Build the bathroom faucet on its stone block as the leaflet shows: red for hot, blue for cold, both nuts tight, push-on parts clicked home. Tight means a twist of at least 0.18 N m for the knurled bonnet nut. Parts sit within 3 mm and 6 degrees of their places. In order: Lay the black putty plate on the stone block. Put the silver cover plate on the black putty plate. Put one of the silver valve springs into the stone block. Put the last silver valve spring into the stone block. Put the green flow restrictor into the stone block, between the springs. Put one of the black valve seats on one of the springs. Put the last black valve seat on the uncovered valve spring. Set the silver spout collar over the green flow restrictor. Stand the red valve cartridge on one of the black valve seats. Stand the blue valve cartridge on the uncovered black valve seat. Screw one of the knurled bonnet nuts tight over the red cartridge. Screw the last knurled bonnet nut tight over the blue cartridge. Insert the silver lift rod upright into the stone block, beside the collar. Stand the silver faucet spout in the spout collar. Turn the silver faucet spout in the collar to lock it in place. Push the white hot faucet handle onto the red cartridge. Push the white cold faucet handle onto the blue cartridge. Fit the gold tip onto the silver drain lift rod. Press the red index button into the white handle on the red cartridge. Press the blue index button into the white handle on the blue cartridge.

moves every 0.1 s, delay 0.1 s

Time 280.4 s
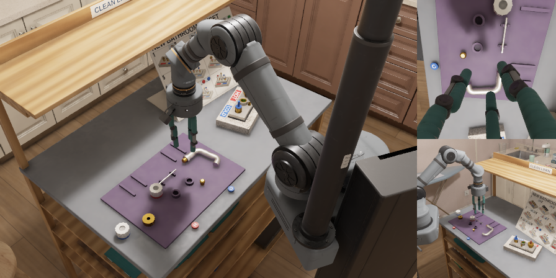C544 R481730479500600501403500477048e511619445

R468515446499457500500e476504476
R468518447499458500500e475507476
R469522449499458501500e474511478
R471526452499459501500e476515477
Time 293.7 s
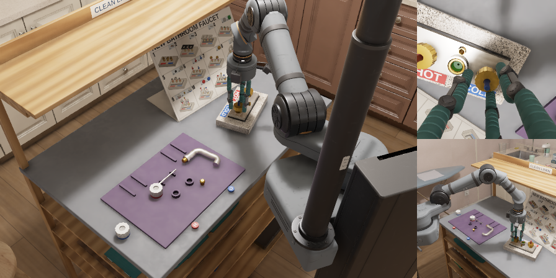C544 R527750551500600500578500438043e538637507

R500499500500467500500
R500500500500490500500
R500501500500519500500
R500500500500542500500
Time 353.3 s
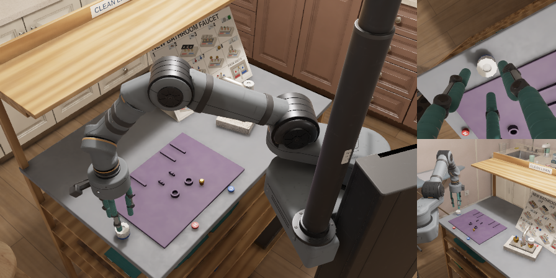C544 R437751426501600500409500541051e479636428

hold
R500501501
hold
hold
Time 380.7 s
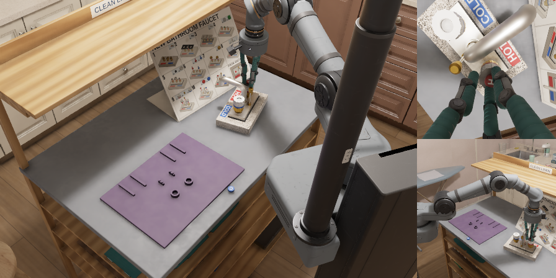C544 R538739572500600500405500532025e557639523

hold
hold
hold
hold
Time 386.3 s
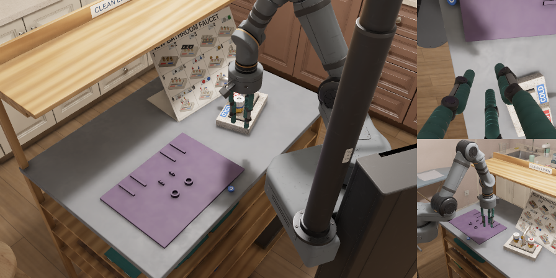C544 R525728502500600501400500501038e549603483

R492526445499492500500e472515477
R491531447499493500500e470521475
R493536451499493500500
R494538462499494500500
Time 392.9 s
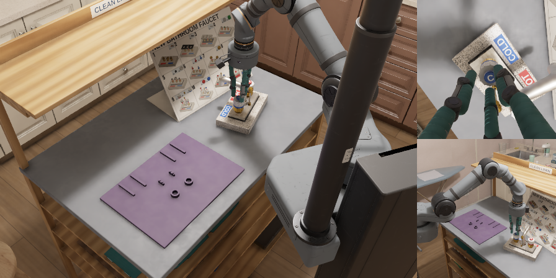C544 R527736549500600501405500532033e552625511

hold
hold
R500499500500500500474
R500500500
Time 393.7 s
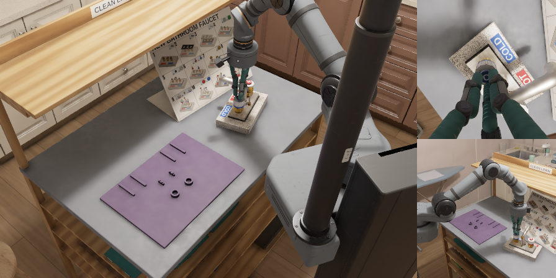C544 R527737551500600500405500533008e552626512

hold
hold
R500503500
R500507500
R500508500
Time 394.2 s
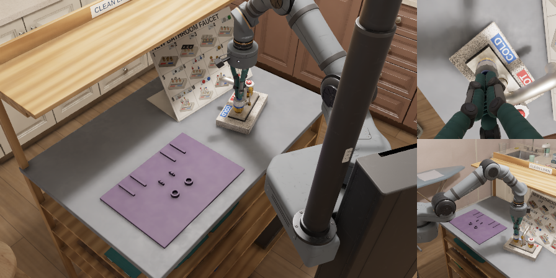C544 R527738550500600500405500533003e551627512

hold
R500504500500500500497
hold
hold
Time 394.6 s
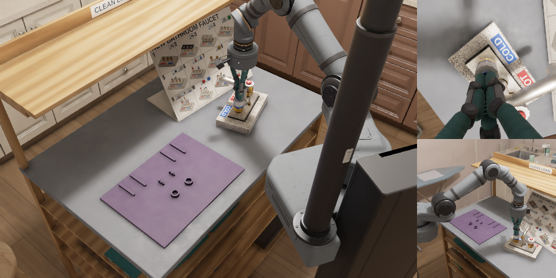C544 R527738550500600501405500533002e551627512

hold
hold
R500506501
R500508501
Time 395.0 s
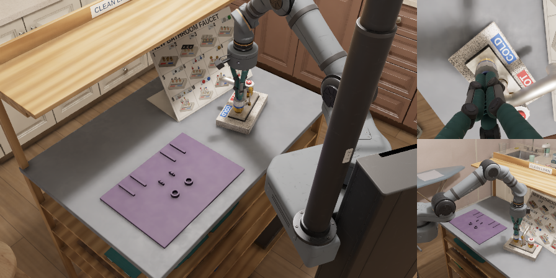C544 R527738550500600501405500533002e551627512

R500510500
R500511500
R500513500
R500514500
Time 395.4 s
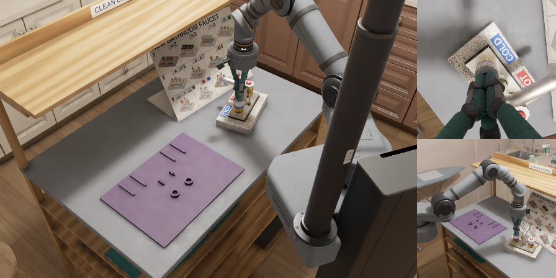C544 R527738550500600501405499533002e551627512

R499514501
hold
hold
R499507501
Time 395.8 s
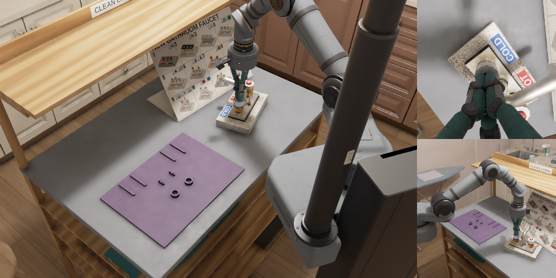C544 R527739550500600501406499533002e551627513

R500499501
R500484501
R502468502500500500540
R508458505500500500540
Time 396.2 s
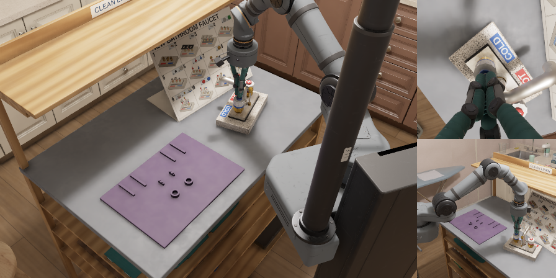C544 R527734551500600500405500533002e552625512

R514458510500500500540
R516463514500500500540
R517470514499500500540
R514480511499500500540
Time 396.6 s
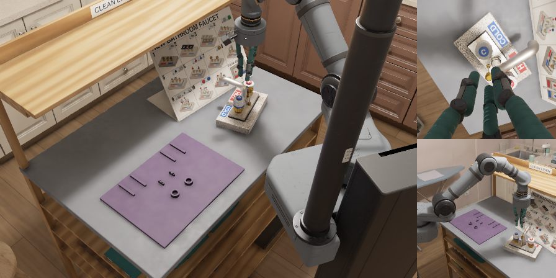C544 R533717555500600501405499532027e557617508

R510490508500500500532
R505497504
hold
hold
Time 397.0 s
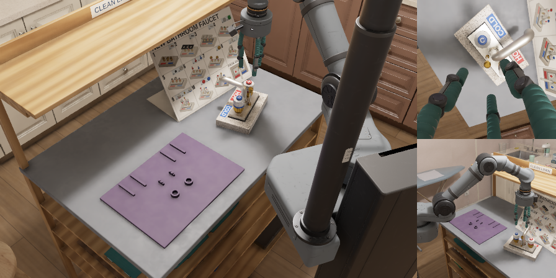C544 R536713558499600500405499532063e561616509

hold
hold
hold
hold
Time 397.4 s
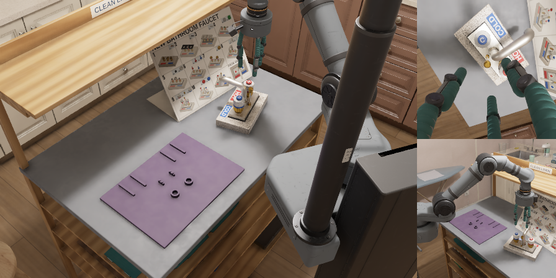C544 R536713558500600500405500533064e561616509

hold
hold
hold
hold
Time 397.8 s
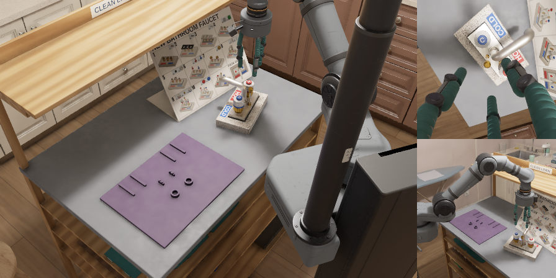C544 R536713558500600500405500532064e561616509

done
